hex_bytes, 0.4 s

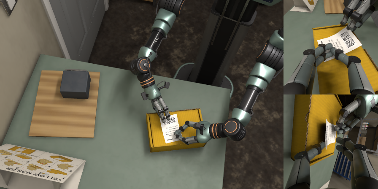R 103 1160 466, 42 54 -73, 26 -84 -48, 27, tips 0 -23 146, 12 21 147, -12 21 147. L 168 1181 401, -80 58 14, 17 0 99, 0, tips 0 7 144, 12 -3 146, -12 -1 143. Base. Camera 1278, 1 90 44, 100 -1 0

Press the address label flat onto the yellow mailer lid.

80381081F800800800CB280080C7F98007F37FA8007E87FC800800800800800800FFF800800800800800800800800800800800800
